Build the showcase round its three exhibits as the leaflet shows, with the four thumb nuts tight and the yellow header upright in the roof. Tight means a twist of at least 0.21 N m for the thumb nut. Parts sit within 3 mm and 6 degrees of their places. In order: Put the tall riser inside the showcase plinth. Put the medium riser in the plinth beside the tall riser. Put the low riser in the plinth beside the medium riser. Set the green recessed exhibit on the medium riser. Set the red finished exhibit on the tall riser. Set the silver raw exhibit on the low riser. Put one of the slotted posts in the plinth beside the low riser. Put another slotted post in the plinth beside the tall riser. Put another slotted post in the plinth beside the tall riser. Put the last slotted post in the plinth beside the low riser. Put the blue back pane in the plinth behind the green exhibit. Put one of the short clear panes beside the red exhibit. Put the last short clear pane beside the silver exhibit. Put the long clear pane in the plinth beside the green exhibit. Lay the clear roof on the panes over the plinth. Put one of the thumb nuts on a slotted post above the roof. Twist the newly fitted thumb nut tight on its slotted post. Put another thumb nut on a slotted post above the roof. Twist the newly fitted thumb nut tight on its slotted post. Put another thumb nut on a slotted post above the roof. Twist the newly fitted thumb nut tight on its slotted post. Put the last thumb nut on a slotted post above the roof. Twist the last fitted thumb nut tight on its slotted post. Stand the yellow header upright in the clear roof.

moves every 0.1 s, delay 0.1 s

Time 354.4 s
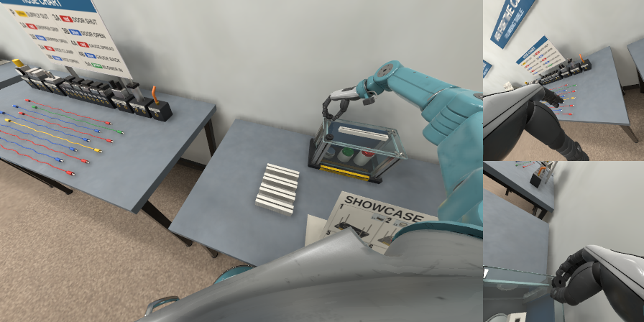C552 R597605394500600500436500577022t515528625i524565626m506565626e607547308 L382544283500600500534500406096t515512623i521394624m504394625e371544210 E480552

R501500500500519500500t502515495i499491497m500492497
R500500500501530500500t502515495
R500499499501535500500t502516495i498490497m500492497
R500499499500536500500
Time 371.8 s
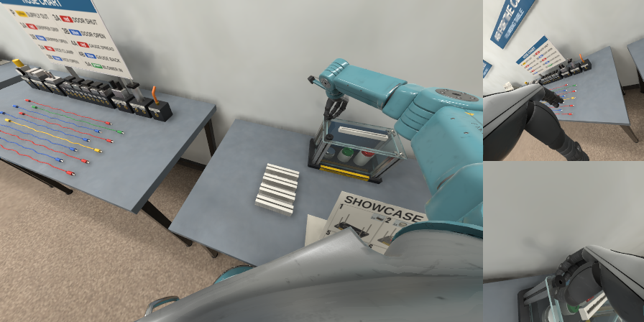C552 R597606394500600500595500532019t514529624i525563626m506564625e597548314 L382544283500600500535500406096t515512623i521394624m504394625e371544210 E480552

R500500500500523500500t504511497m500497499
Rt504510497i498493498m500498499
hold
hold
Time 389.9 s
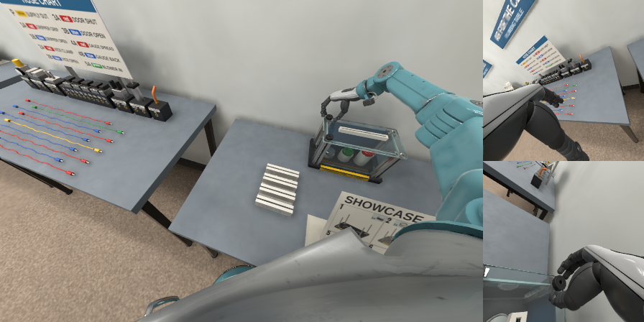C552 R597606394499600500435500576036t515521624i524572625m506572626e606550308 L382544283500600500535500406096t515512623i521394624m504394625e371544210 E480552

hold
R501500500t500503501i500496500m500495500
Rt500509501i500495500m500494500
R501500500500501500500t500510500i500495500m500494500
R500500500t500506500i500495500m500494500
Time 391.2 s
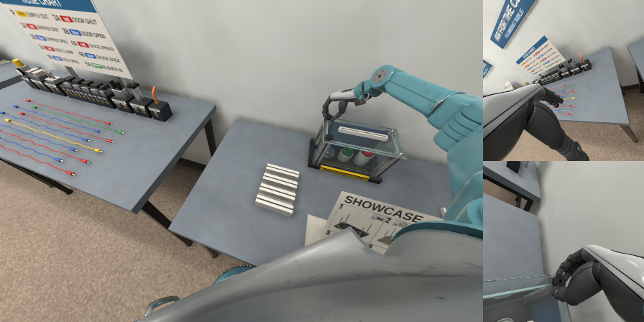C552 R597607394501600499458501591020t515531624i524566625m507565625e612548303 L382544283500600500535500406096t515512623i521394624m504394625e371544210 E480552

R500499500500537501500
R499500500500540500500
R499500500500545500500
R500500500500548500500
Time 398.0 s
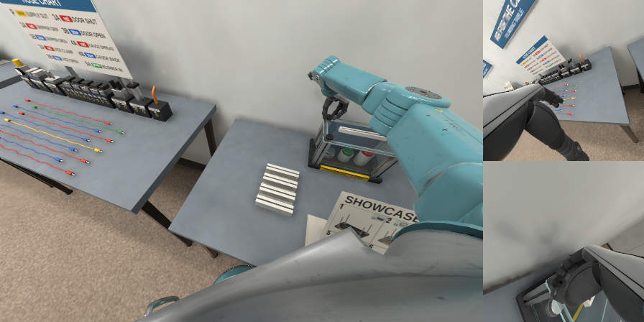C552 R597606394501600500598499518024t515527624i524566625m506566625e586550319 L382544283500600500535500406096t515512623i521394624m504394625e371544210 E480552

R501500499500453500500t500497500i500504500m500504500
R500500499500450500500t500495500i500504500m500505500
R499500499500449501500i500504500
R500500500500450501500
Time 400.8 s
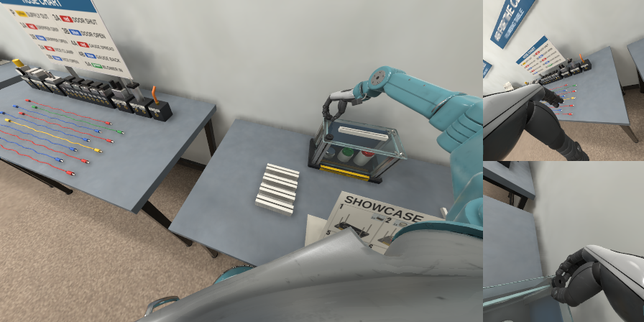C552 R597606394501600500465500594020t514529624i525565626m506565625e612548303 L382544283500600500534500406096t515512623i521394624m504394625e371544210 E480552

R499500500500537501500t503515495i498491497m500492497
R499500500500540500500
R499500500500545500500e491498510
R499500500500548500500
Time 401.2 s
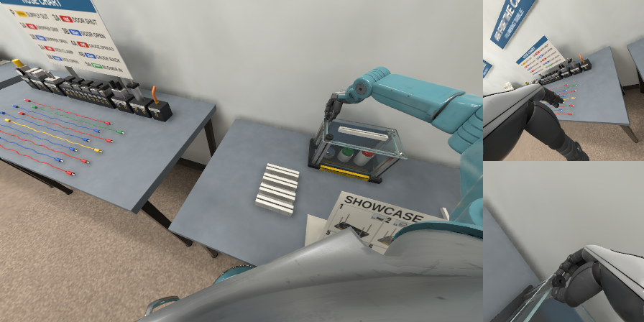C552 R597607394500600499520501598020t514530623i524564625m506564625e614546301 L382544283500600500535500406096t515512623i521394624m504394625e371544210 E480552

R499500501500549500500
R499500501500550499500
R499499501500551499500
R499499501500549500500
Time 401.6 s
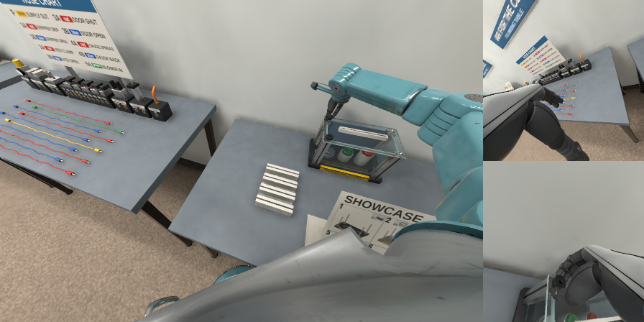C552 R597607394500600500579500562020t514529623i524564625m506564625e605548309 L382544283500600500535500406096t515512623i521394624m504394625e371544210 E480552

R499499501499544500500
R499499500499538500500
R499499500500523500500t505516495
hold
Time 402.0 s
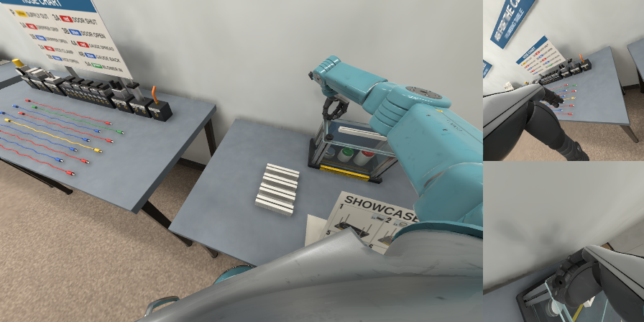C552 R597606394500600500600500508020t514529623i524563625m506564625e586550319 L382544283500600500535500406096t515512623i521394624m504394625e371544210 E480552

hold
R499499500499500500500
hold
hold
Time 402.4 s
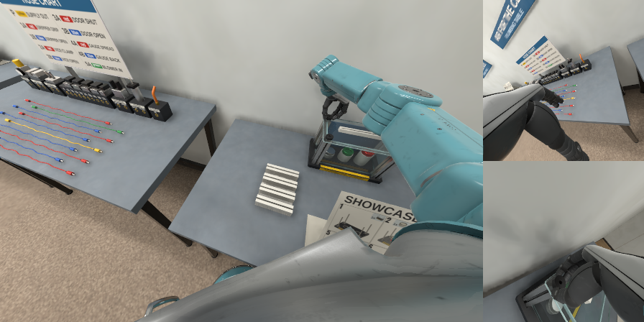C552 R597607394500600500600500505020t514529623i524563625m506564625e583550321 L382544283500600500534500406096t515512623i521394624m504394625e371544210 E480552

Rt505515496i498493498m500494498
Rt502507498i499497499m500497499
R499500500500496501500t499500500i501500500m500501500
R500500501500481501500t500499500i500501500e528496489
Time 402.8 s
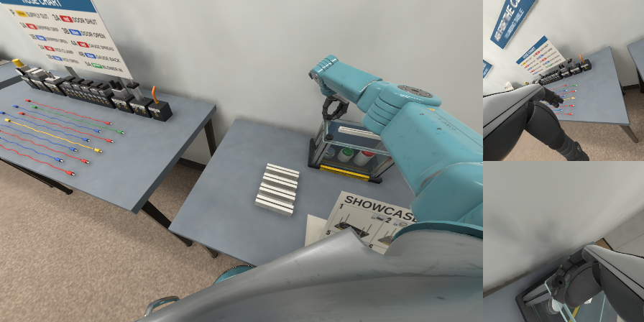C552 R597606394500600500600500505021t514528624i524564625m506564625e583550321 L382544283500600500535500406096t515512623i521394624m504394625e371544210 E480552

R500500500499466500500t500498500i500501500m500502500
R500500499499457500500i500502500m500502500
R500500498499454501500t500498500i500504500m500503500
R500499499499452501500t500496500i500506500m500505500
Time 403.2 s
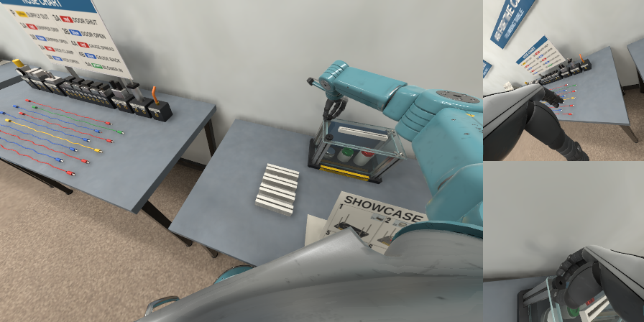C552 R597607394501600500586499552025t514526624i524566625m506567625e598549314 L382544283500600500535500406096t515512623i521394624m504394625e371544210 E480552

R500500499500453501500t501495500m500505500
R500500499500467501500t501497500
Ri500502500
hold
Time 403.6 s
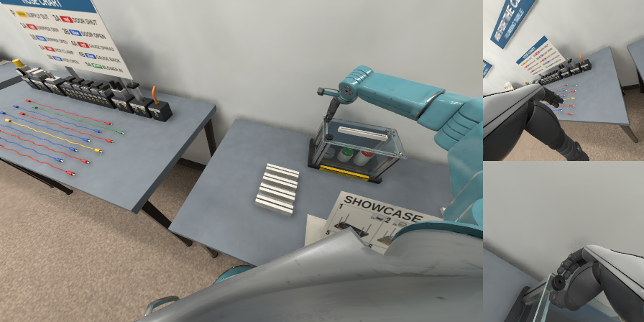C552 R597607394500600500547500588035t515522624i524571625m506572625e610547304 L382544283500600500535500406096t515512623i521394624m504394625e371544210 E480552

hold
R500500500500500500500
Rt500504500i500496500m500496500
Rt500509500i500491500m500490500
Rt500502500i499499500m500499500
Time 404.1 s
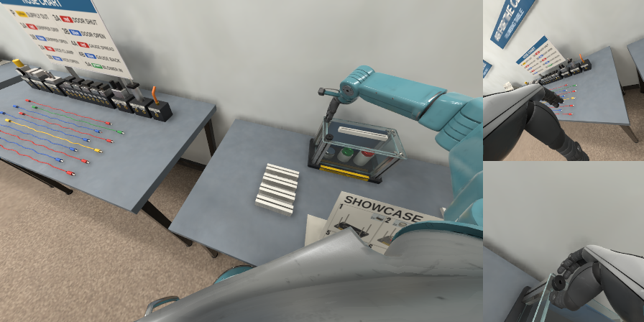C552 R597607394500600500546500589034t515522624i524572625m506571625e611547304 L382544283500600500535500406096t515512623i521394624m504394625e371544210 E480552

R500500499t500498501i499500500m500499500
R500500499500501500500t500502501i500496500m500499500
Rt500503500i500496500m500500501
R500500500500502500500t500506500i500495500m500501500
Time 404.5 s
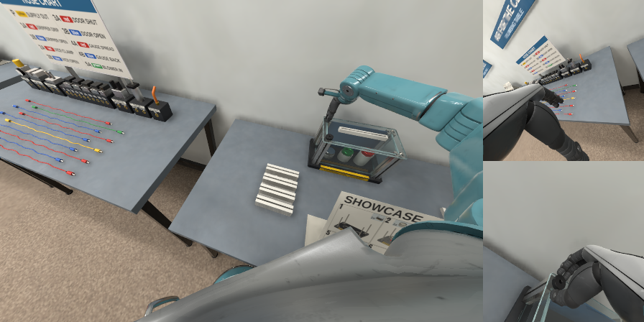C552 R597607394500600500547500588028t515525625i524568625m506567625e611547304 L382544283500600500534500406096t515512623i521394624m504394625e371544210 E480552

R500500500500504500500t500504499i499498499m500498499
R499500500500512500500t501509498i499495499m500494498
R499500500500527500500t501509497e484501515
R500500500500539500500t502509498i499494499
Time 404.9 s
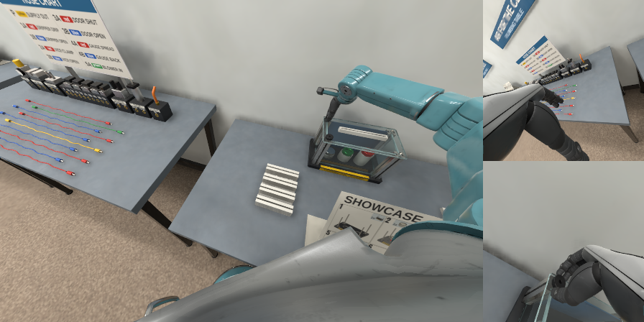C552 R597607394500600500554500584022t515529624i524566625m506566625e610548305 L382544283500600500534500406096t515512623i521394624m504394625e371544210 E480552

R500500501500544500500t502510497i499493498m500495498
R500500501500545500500t502512497m499494498
R500500501499543500500t503515496i499493498m499494498
R500500500499538499500t504517495i499493498m499493498
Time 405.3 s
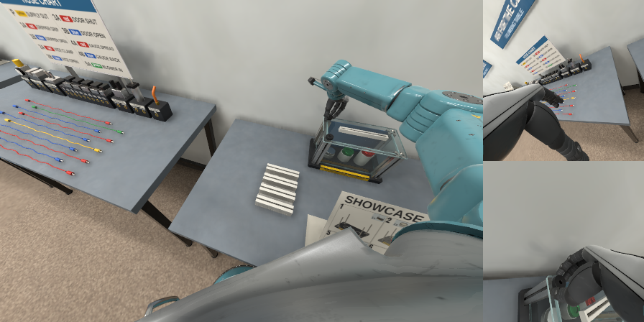C552 R597606394499600500592500540020t514529624i524565625m506565625e597549314 L382544283500600500535500406096t515512623i521394624m504394625e371544210 E480552

R499500499500523499500
R500500499500509499500t504515496m500493498
Rt504516495i498491497m500492497
Rt505517495m500491497
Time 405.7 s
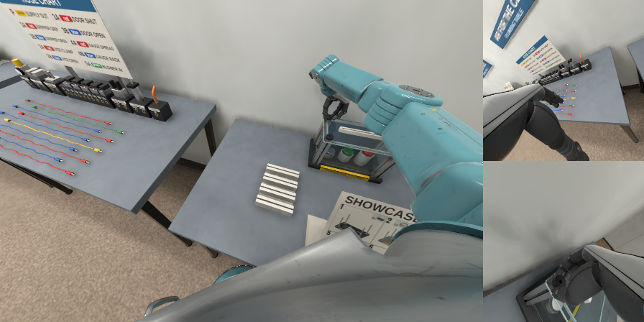C552 R597606394500600500600500505020t513530624i524565625m506565625e583550321 L382544283500600500534500406096t515512623i521394624m504394625e371544210 E480552

Rt504516495m500492497
Rt502508498i499496499m500496499
Rt499500500i500501500m500501500
Rt500499500
R500500500500499500500t500499500i500502500m500502500
R500500500500489500500t500498500i500502500m500502500
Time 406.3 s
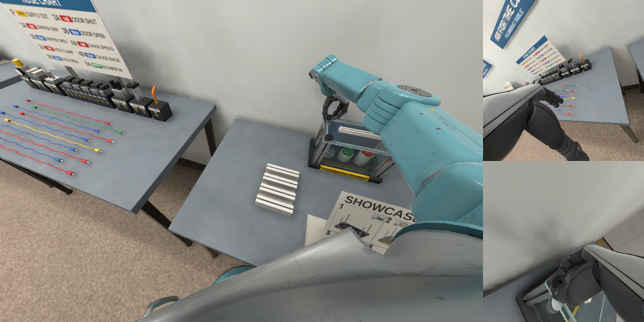C552 R597606394500600500600500504022t513528624i524566625m506566625e583550321 L382544283500600500535500406096t515512623i521394624m504394625e371544210 E480552

R500500500500473500500t500497500i500503500m500503500e539496483
R501500499500461501500t501494500i500505500m500506500
R501500499500453501500m500504500
R500500499500449501500t502496500m500503500
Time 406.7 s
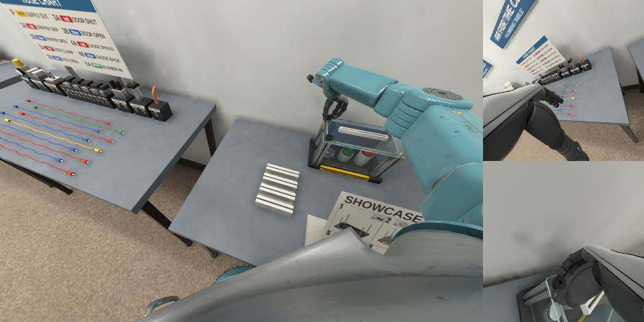C552 R597607394500600500593500537029t513525624i524569625m506569625e595549315 L382544283500600500534500406096t515512623i521394624m504394625e371544210 E480552

R500500499500446500500
R500499500500446501500
R500499500500450501500
R500499500501455501500
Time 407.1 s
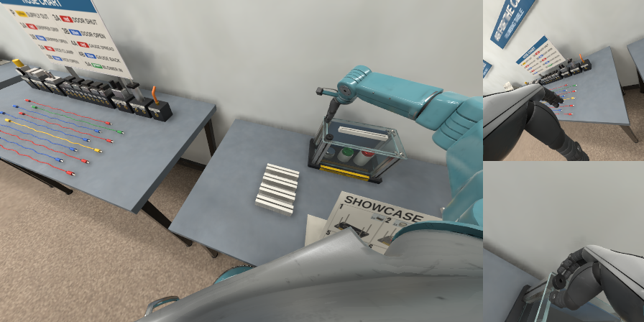C552 R597607394501600499543501590036t515521624i524572625m506572625e611547304 L382544283500600500534500406096t515512623i521394624m504394625e371544210 E480552

R501500500501458501500
R502499501501461501500
R502499502500463501500
R500499502501471500500e492502508
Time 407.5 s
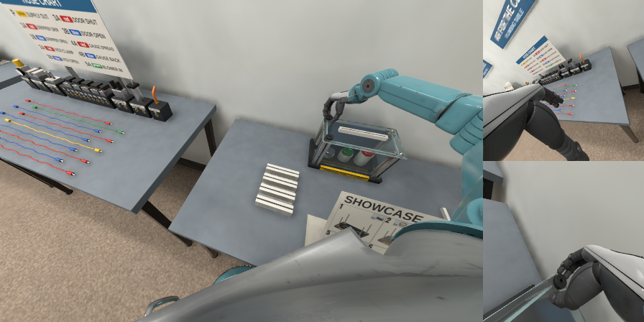C552 R597607393500600499483501599036t515521624i524572625m506572625e615547300 L382544283500600500535500406096t515512623i521394624m504394625e371544210 E480552

R499500501501484500500
hold
hold
hold
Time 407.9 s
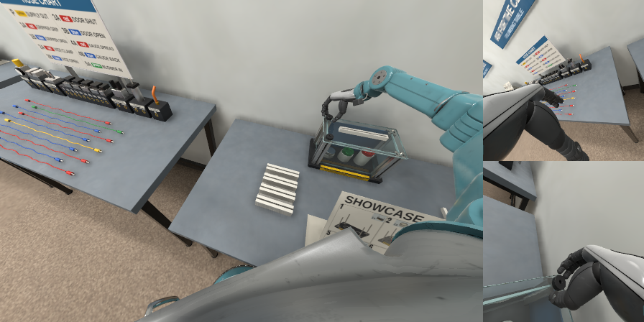C552 R597606394500600500457500590036t515521624i524572625m506572625e612547303 L382544283500600500534500406096t515512623i521394624m504394625e371544210 E480552

R500501500500502500500t500503500i499498500m500497500
R500500500500504500500t500509500i499492500m500492500
R500500500t500504500i499499500m500499500
Rt501514497i499493499m500494498
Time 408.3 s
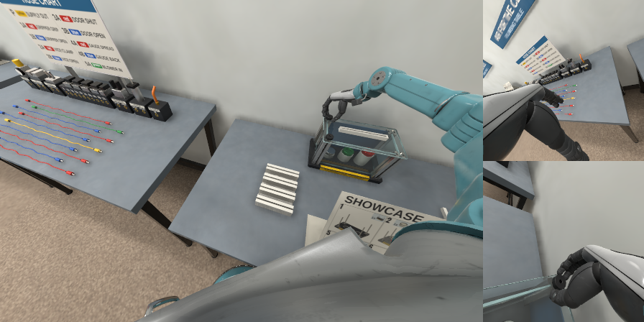C552 R597606394500600500460500592025t515527624i523568625m506568625e613547302 L382544283500600500534500406096t515512623i521394624m504394625e371544210 E480552

Rt500502500i500496500m500496500
Rt500498500
Rt500508498i500497499m500497499
Rt502523493i499491497m500492496
Rt504534485i498486494m499486493
Rt504532486i498485495
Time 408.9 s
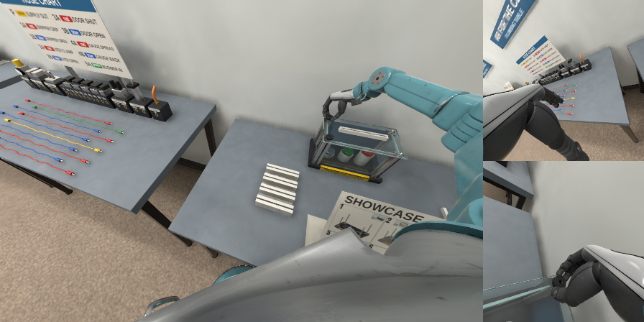C552 R597606394500600500460500592020t516530624i524565625m506566625e613547302 L382544283500600500535500406096t515512623i521394624m504394625e371544210 E480552

R500500500500502500500t503533486i498483494m499484493
R500500501500508500500t503531486
R500500501500515500500
R500500500500523500500t503530487i497484495m501486494
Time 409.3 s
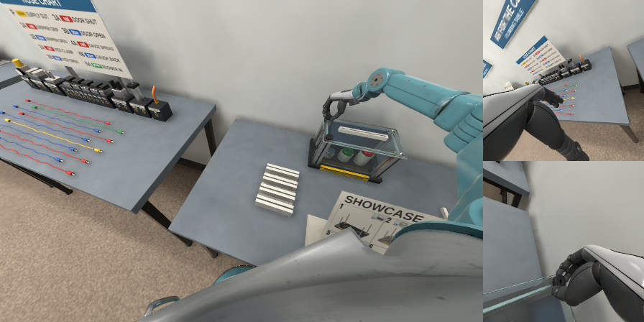C552 R597606394500600500468500595018t515531624i524565625m505564624e613547302 L382544283500600500535500406096t515512623i521394624m504394625e371544210 E480552

R500500500500527500500t504528489i497486496m501487495
R500500501500527500500t505526490i497487496m500488495
R501500501500524500500t507525490i497489496
R501500500500523500500t507523492i498490497m499489496
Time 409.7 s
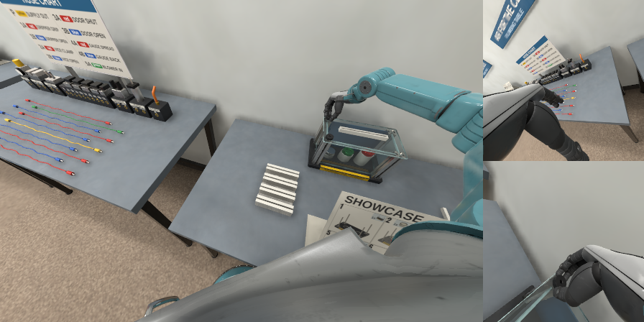C552 R597606394500600500507500600018t512531623i524564625m506565625e615545301 L382544283500600500535500406096t515512623i521394624m504394625e371544210 E480552

R501500500500522500500t508521493i498491497
R501500500500522500500t508520493m500490496
R501500500500521500500
R501500500500514500500
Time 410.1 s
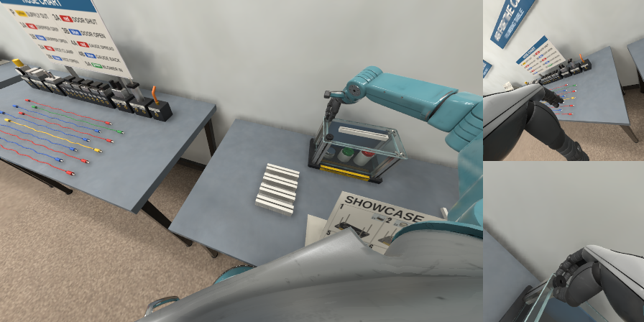C552 R597606394500600500533500594019t512531623i525564625m506566625e613546302 L382544283500600500535500406096t515512623i521394624m504394625e371544210 E480552

R501500500500506500500t509521493
Ri497490497m499489496
Rt510522493
hold
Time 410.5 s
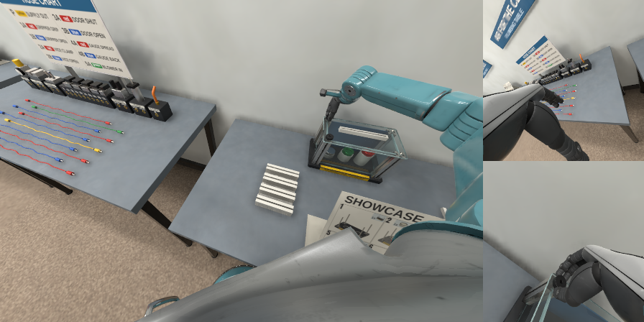C552 R596606394500600500541500591019t512531623i524564625m506566625e612546303 L382544283500600500534500406096t515512623i521394624m504394625e371544210 E480552

Rt511522492
hold
hold
R501500500500508500500
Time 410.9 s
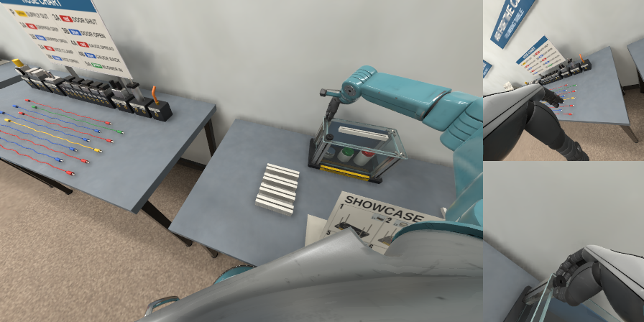C552 R596606394500600500541500591019t513531624i524564625m506566625e612546303 L382544283500600500534500406096t515512623i521394624m504394625e371544210 E480552

R501500500500515500500
R501500500500512500500
Rt511521492
hold
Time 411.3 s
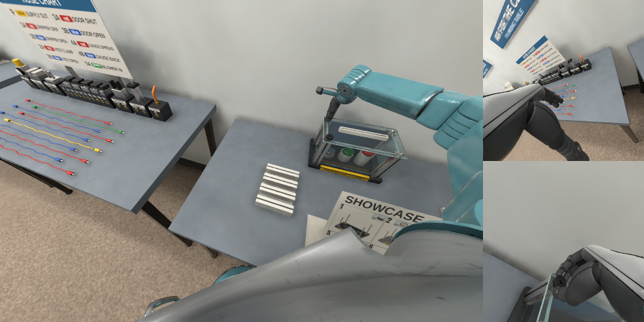C552 R596606394500600500553500585019t513531624i524564625m506566625e610547305 L382544283500600500535500406096t515512623i521394624m504394625e371544210 E480552

hold
hold
R501500499500508500500
R501500499500514500500t510523491e492499508
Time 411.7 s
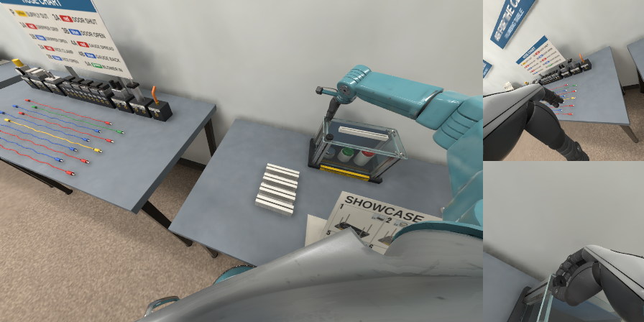C552 R596606394500600500554500584019t515531624i524564625m506566625e610547305 L382544283500600500535500406096t515512623i521394624m504394625e371544210 E480552

R501500500499512500500i497489496m500488495
hold
hold
hold
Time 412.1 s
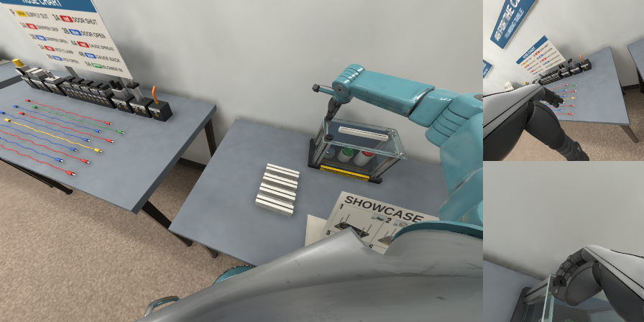C552 R596607394500600500564500577019t515531624i524564625m506566625e608547307 L382544283500600500535500406096t515512623i521394624m504394625e371544210 E480552

hold
R501500499500506500500t510525491
R501500499500510500500
R501500499500509500500
hold
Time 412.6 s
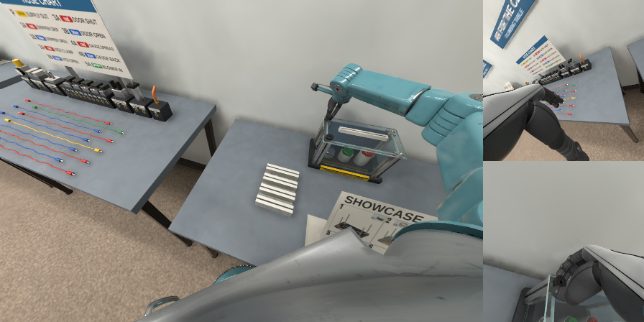C552 R596607394500600500570500572019t515531624i524564625m506566625e607547308 L382544283500600500535500406096t515512623i521394624m504394625e371544210 E480552

hold
Rt503520492m499487495
hold
Rt501519493
hold
Rt500519493
hold
Rt500510497i499495499m500493498
R503500498499500500500t501500500i501500500m500499500
Rt500499500i500501500m500501500
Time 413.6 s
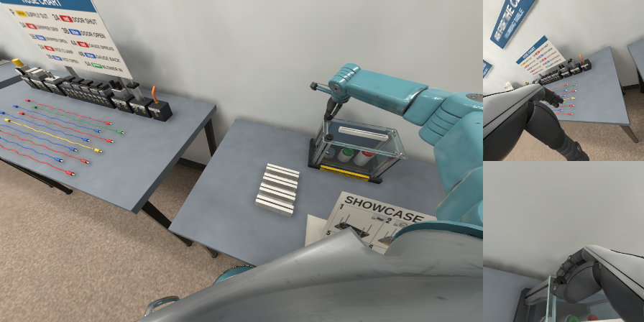C552 R596606394500600501571500570018t521532624i523564625m506566625e606547308 L382544283500600500535500406096t515512623i521394624m504394625e371544210 E480552

Rt500499500i500502500m500502500
R501501498500492500500t499499500i499502500m500503500
R501501499500480500500t499499500i499502500m500503500
R501500499500471500500t497492500i500506500m500505500
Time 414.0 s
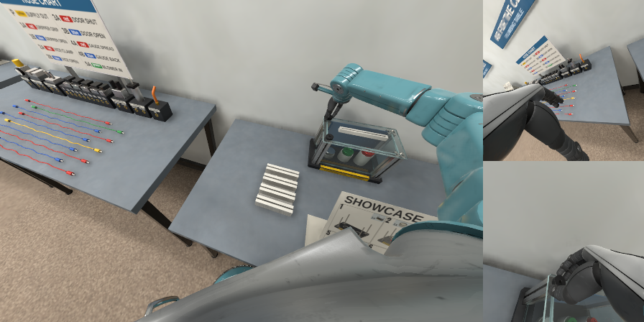C552 R597606394500600500566500575024t522529624i523567625m506569625e607547308 L382544283500600500534500406096t515512623i521394624m504394625e371544210 E480552

R500500499500467500500t494491500i500508500m500503500
R499500499500474500500t494492500i501505500m501502500
R499500500500487501500t496497500i501500500
R499500500500496501500t498500500
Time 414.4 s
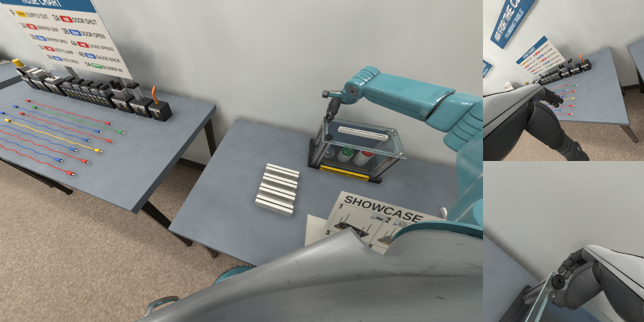C552 R597606394501600500533500594038t516520624i524574625m506572625e613546302 L382544283500600500534500406096t515512623i521394624m504394625e371544210 E480552

hold
R500500500t500501500
Rt500503500i500498500m500497500
R500500501500501500500t500509500i500493500m500492500
R500500501500502500500t500503500i499499500m500499500
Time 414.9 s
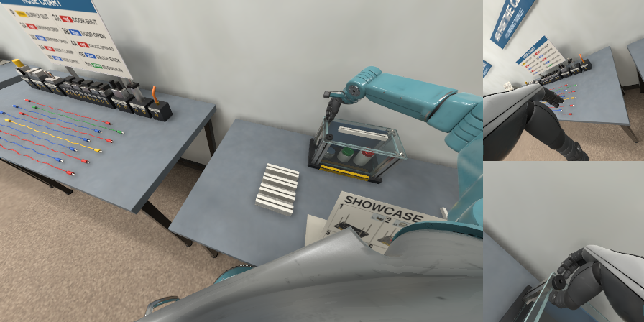C552 R597606394500600500532500595035t515521624i524572625m507572625e613546302 L382544283500600500535500406096t515512623i521394624m504394625e371544210 E480552

Rt501514497i499494499m500494498
Rt500503500i500497500m500496500
Rt500498500
Rt500506499i500499500m500498500
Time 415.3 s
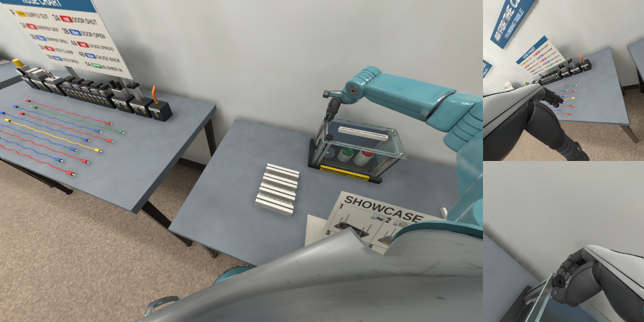C552 R597606394500600500533500594023t515529624i524567625m507566625e613546302 L382544283500600500535500406096t515512623i521394624m504394625e371544210 E480552

Rt502521493i499493497m499493496
R499501499t503526491i498491497m499491495
Rt503523492
R500500501500505500500t503523492i498489497m500489496
